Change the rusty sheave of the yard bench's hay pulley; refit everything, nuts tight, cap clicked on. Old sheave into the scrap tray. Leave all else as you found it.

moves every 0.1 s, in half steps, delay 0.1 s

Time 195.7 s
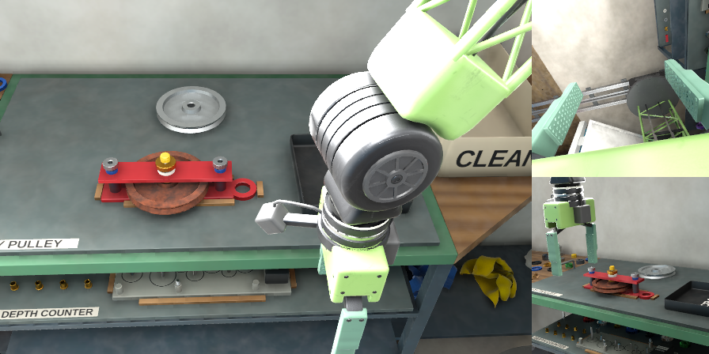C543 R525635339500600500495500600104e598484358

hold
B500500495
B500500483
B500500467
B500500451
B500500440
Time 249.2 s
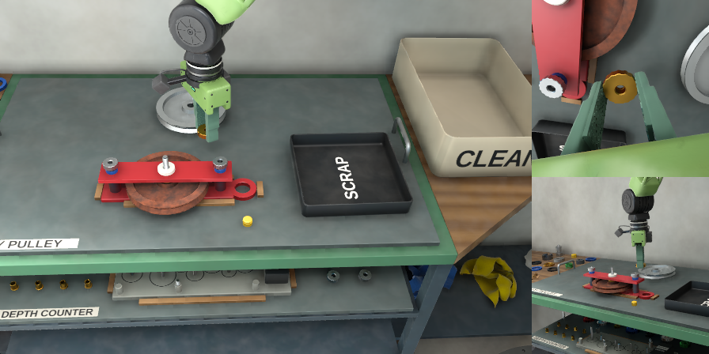C543 R481677462500600499462501592035e554529435

R515570519502578499500
R507558510500574500500
R502544504500568500500
R503526501500558500500
R500518500500544500500
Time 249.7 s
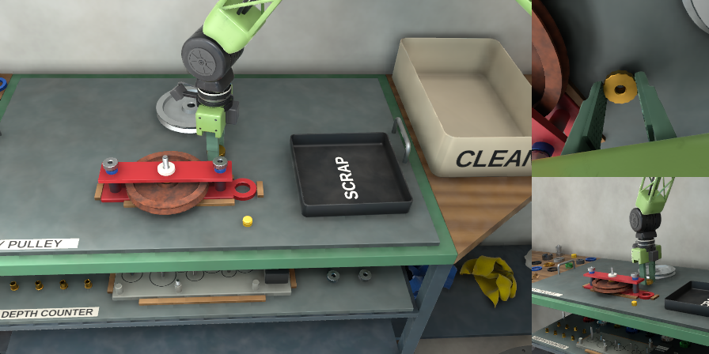C543 R483691465500600500526500597035e550537439

R500510500500524500500
R499506498500508500512
R499504498
hold
hold
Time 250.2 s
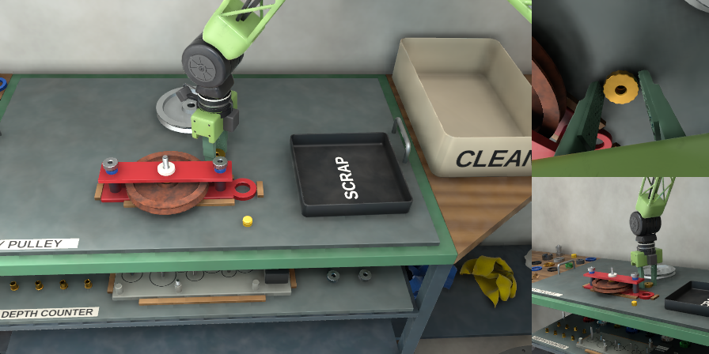C543 R483693465500600500537500593047e549538439

hold
hold
R500484500500522500500
R500466500500544500500
R503444496500556500500
R503428489500562500500
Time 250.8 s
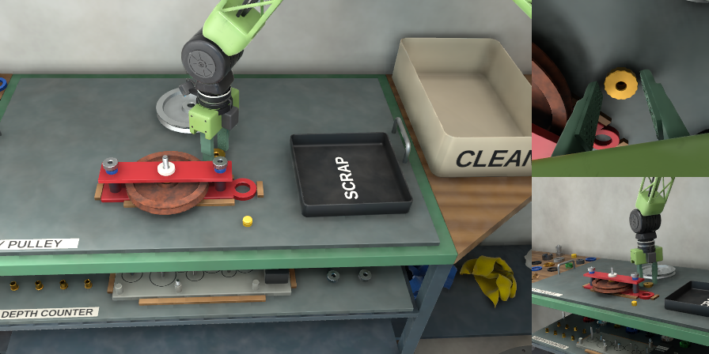C543 R483688465500600500555500583047e552534438

R505416468500566500500
R507414449500568500491
R511432431500570500500
R513454423500570500500
R511484426499570498500
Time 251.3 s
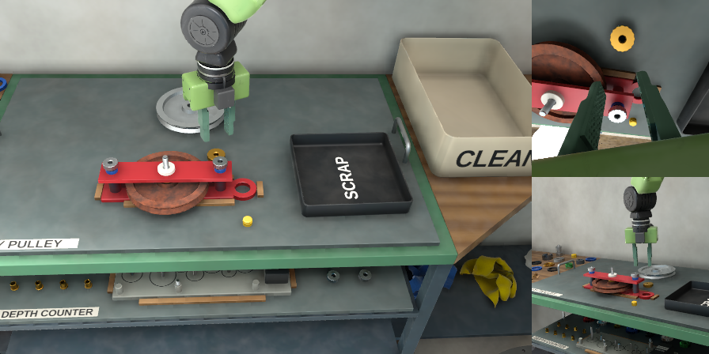C543 R485668452499600500594501534038e560518426

R507508442499568498500
R506534465500566500500
R503542485500562500500
R500538496500552500500
R500526500500540500500
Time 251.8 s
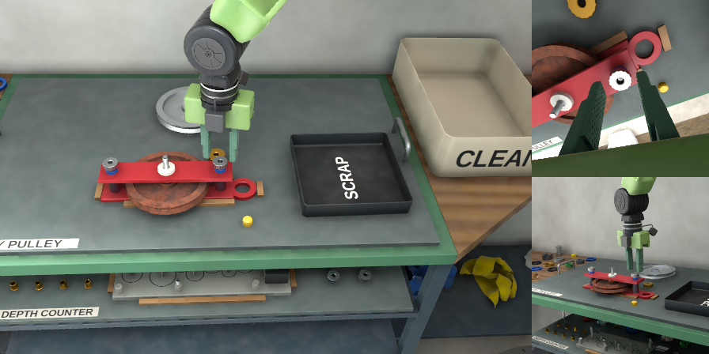C543 R486673442500600500597500474038e557521422

R500514500500524500500
R500510500
R500506500
hold
hold
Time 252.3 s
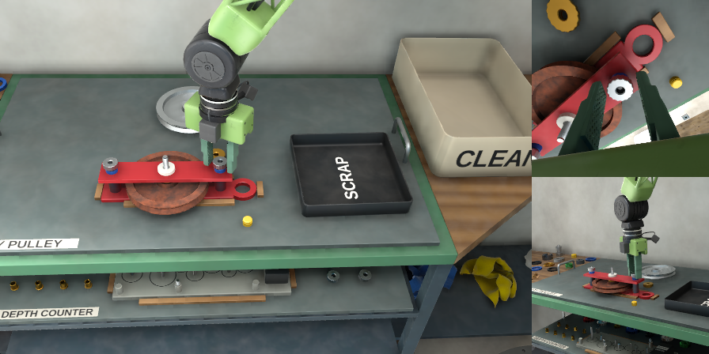C543 R486676442500600500592500460038e556522422

hold
R500500500500500500462
hold
hold
hold
hold
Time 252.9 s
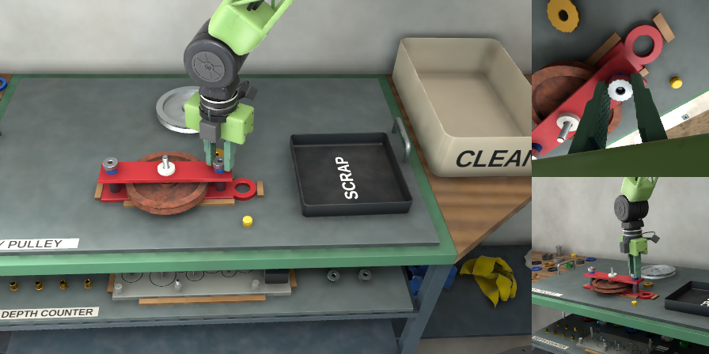C543 R486676442500600500592500461026e556522422

hold
R500500500500484500500
R500500500500454500500
R500500500500430500500
R500500500500420500500
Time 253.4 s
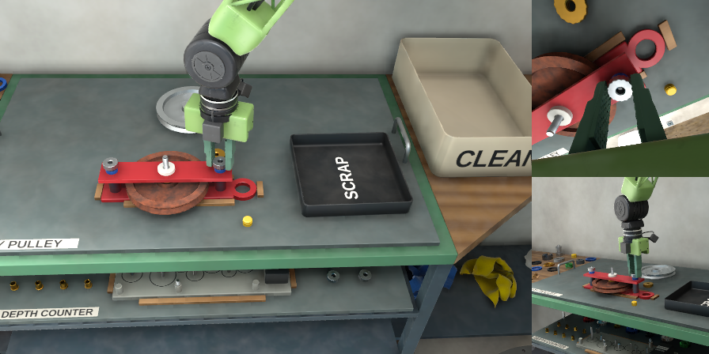C543 R486676442500600500599500490025e556522422

R500500500500418500500
R500500500500418500500
R500500500500418500500
R500500500500420500500
R500500500500420500500
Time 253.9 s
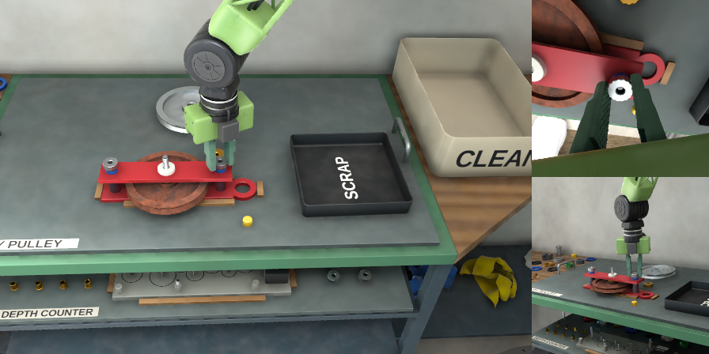C543 R486676442500600500579500561025e556522422

R500500500500420500500
R500500500500418500500
R500500500500418500500
R500500500500420500500
R500500500500420500500
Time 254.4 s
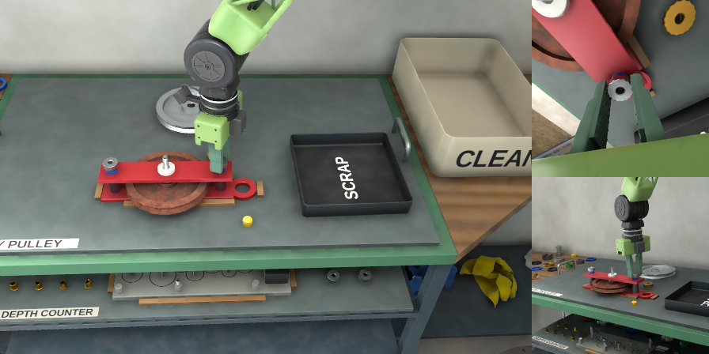C543 R486676441500600500515500599025e556522422

R500500500500420500500
R500500500500420500500
R500500500500418500500
R500500500500418500500
R500500500500420500500
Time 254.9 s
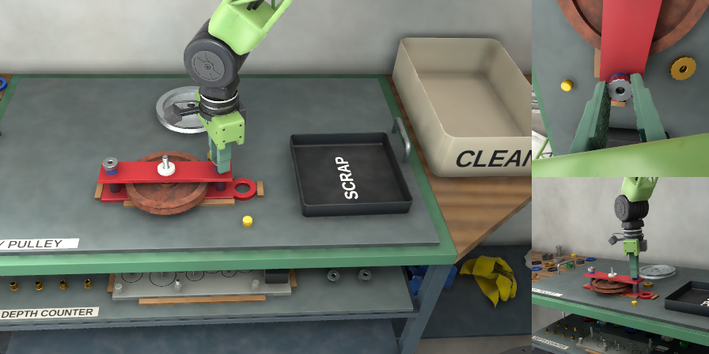C543 R486676441500600500443500582025e556522422

R500500500500420500500
R500500500500418500500
R500500500500418500500
R500500500500420500500
R500500500500420500500
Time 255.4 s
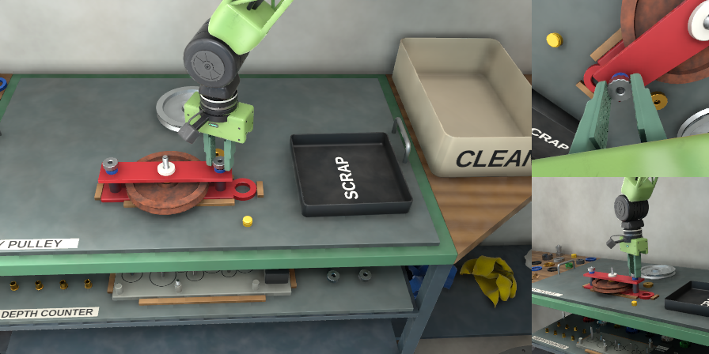C543 R486676441500600500402500521025e556522422

R500500500500420500500
R500500500500418500500
R500500500500418500500
R500500500500420500500
R500500500500420500500
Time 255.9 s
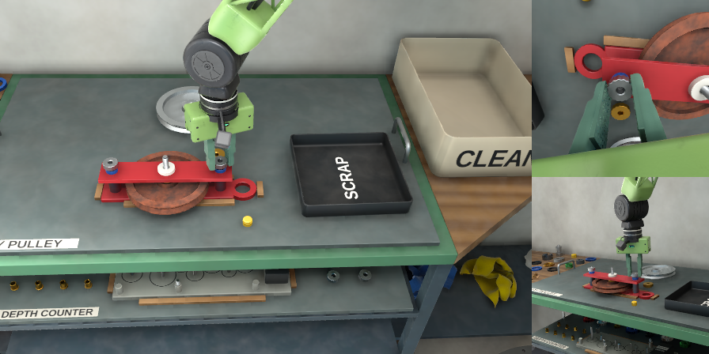C543 R486676441500600500415500448025e556522422

R500500500500420500500
R500500500500434500500
R500500500500466500500
hold
hold
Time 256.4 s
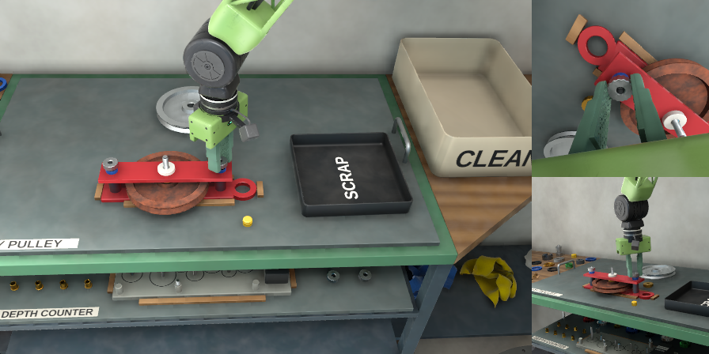C543 R486676441500600500446500416025e556522422

R500500500500500500511
hold
hold
hold
R500500500500504500500
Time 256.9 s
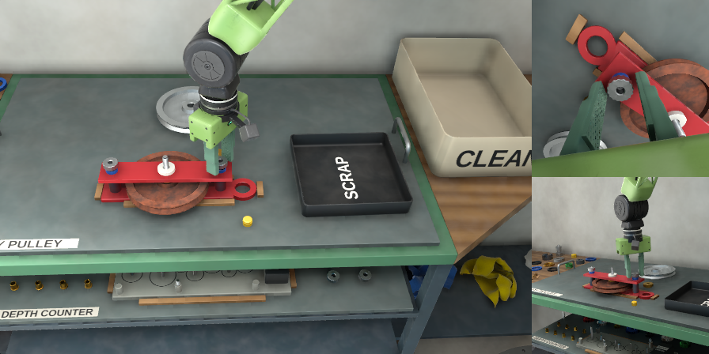C543 R486676441500600500446500416036e556522422

R500500500500530500500
R500500500500560500500
R500500500500578500500
R500500500500582500500
R500500500500582500500
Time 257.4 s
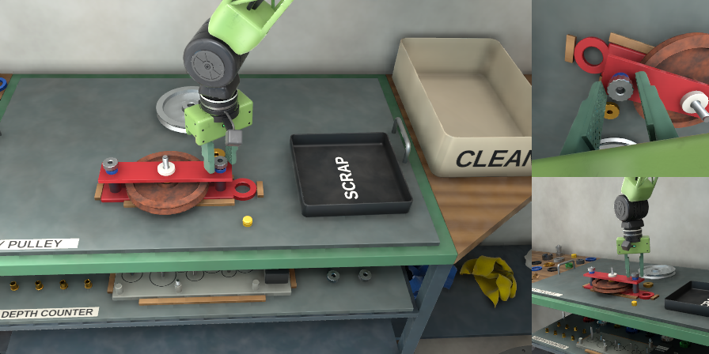C543 R486676441500600500411500455036e556522422

R500500500500584500500
R500500500500584500500
R500500500500584500500
R500500500500582500500
R500500500500582500500
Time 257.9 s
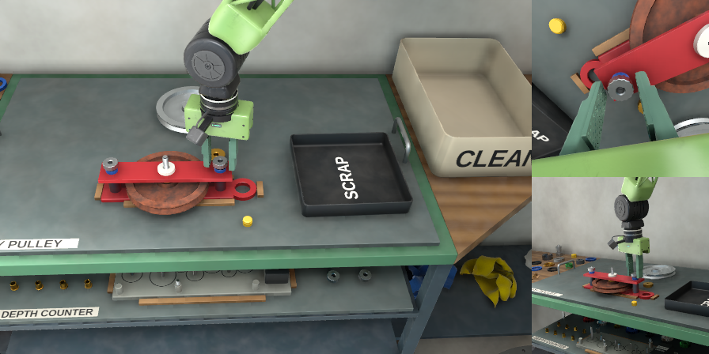C543 R486676441500600500405500531036e556522422

R500500500500584500500
R500500500500584500500
R500500500500582500500
R500500500500582500500
R500500500500584500500
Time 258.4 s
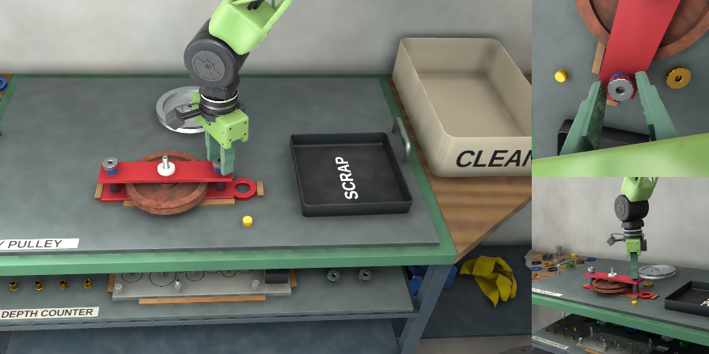C543 R486676441500600500454500589036e556522422

R500500500500584500500
R500500500500584500500
R500500500500584500500
R500500500500582500500
R500500500500580500500
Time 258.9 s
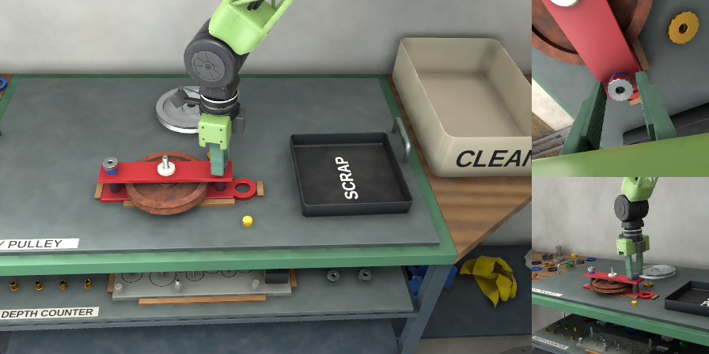C543 R486676441500600500530500595036e556522422

R500500500500580500500
R500500500498582501500
R500500500498582501500
R500500500500584500500
R500500500500584500500
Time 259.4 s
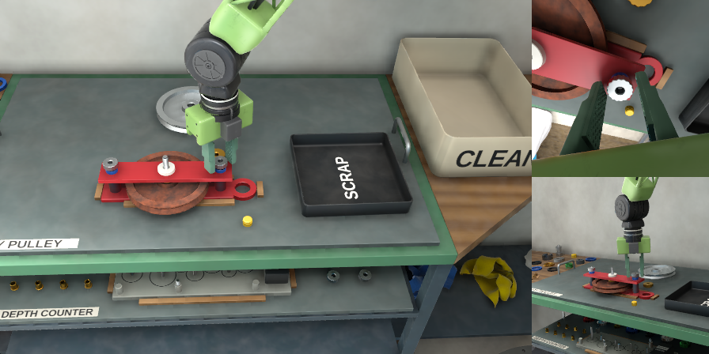C543 R486676442500600500588500547036e556522422

R500500500500582500500
R500500500500582500500
R500500500500584500500
R500500500500584500500
R500500500500584500500
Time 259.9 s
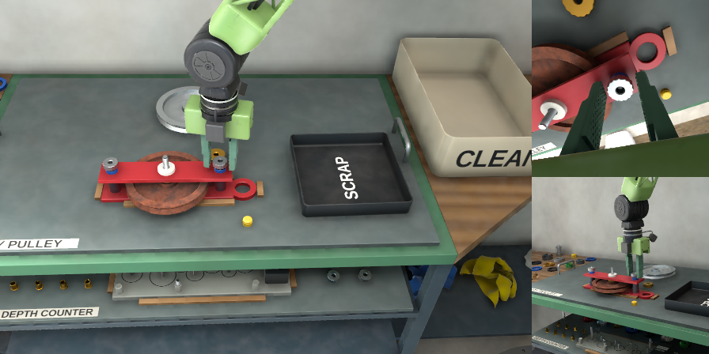C543 R486676442500600500596500472036e556522422

R500500500500584500500
R500500500500582500500
R500500500500582500500
R500500500500584500500
R500500500500584500500
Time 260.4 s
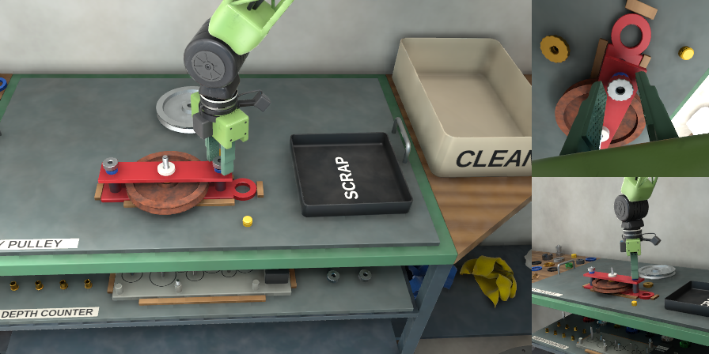C543 R486676441500600500548500412036e556522422

R500500500500582500500
R500500500500570500500
R500500500500538500500
R500500500500512500500
hold
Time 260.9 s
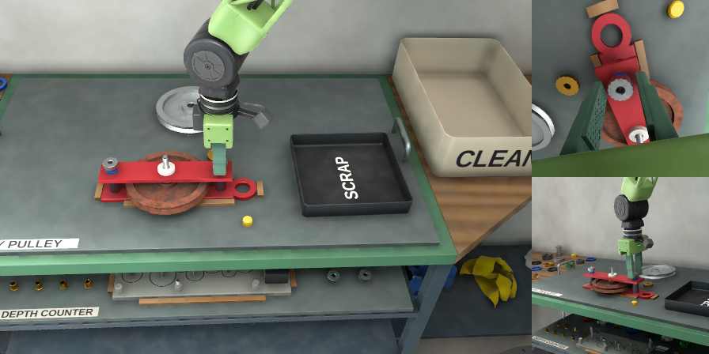C543 R486676441500600500501500400036e556522422

R500500500500500500464
hold
hold
hold
hold
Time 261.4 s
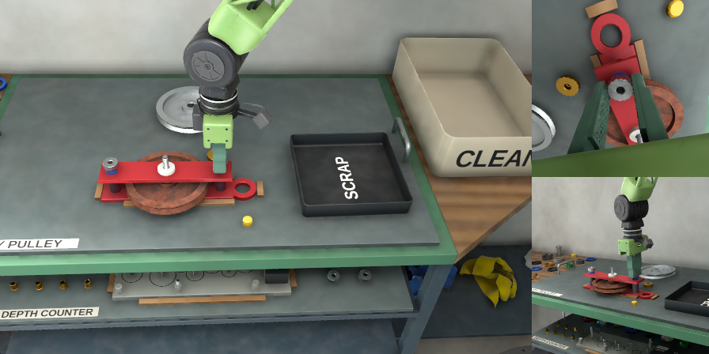C543 R486676441500600500501500400027e556522422

hold
R500500500500486500500
R500500500500454500500
R500500500500428500500
R500500500500418500500
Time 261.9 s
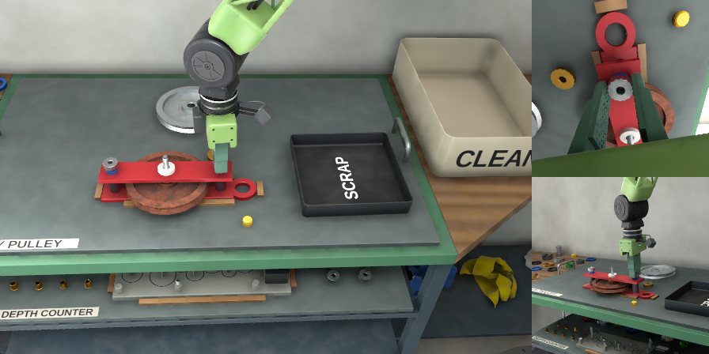C543 R486676441500600500531500405027e556522422

R500500500500416500500
R500500500500416500500
R500500500500418500500
R500500500500418500500
R500500500500416500500
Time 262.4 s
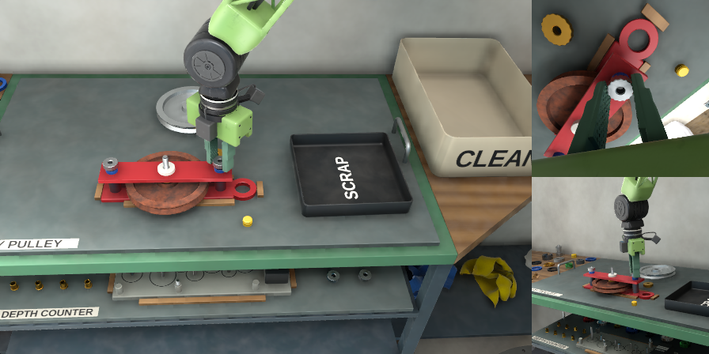C543 R486676441500600500589500454027e556522422

R500500500500416500500
R500500500500416500500
R500500500500416500500
R500500500500416500500
R500500500500418500500
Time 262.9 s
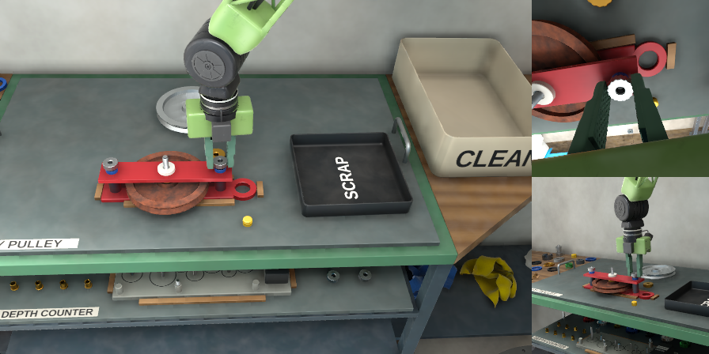C543 R486676441500600500595500531027e556522422

R500500500500418500500
R500500500500416500500
R500500500500416500500
R500500500500418500500
R500500500500420500500
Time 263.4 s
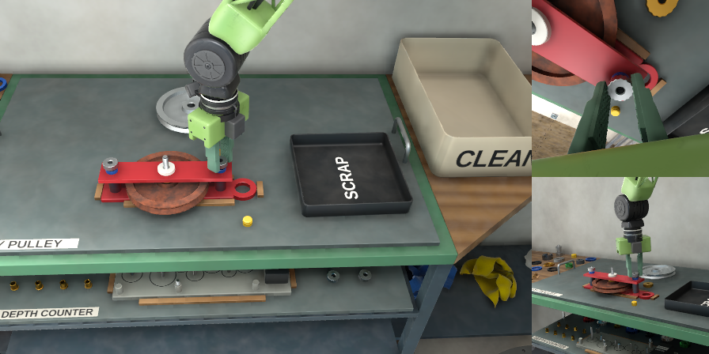C543 R486676441500600500546500589027e556522422

R500500500500418500500
R500500500500418500500
R500500500500418500500
R500500500500416500500
R500500500500416500500
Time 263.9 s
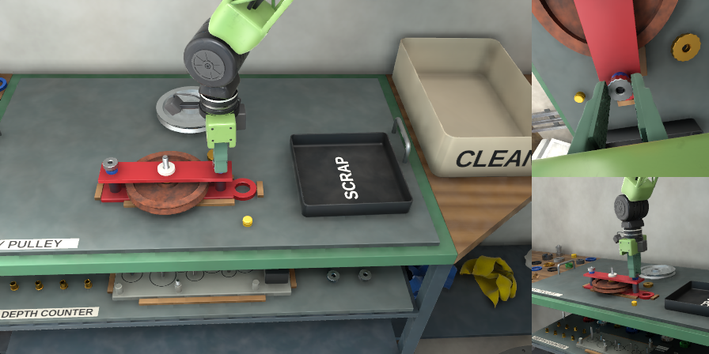C543 R486676441500600500471500596027e556522422

R500500500500416500500
R500500500500416500500
R500500500500416500500
R500500500500418500500
R500500500500418500500
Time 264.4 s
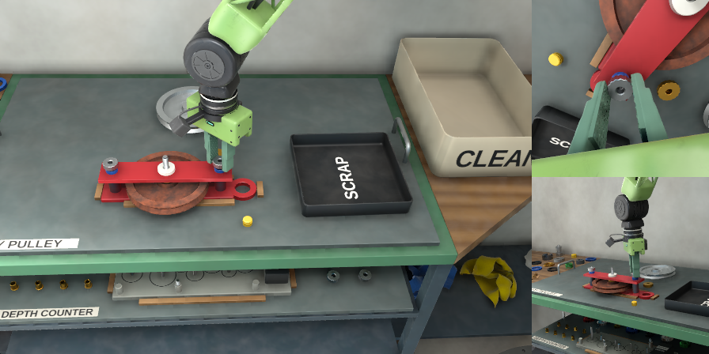C543 R486676441500600500412500548027e556522422

R500500500500416500500
R500500500500416500500
R500500500500416500500
R500500500500416500500
R500500500500416500500
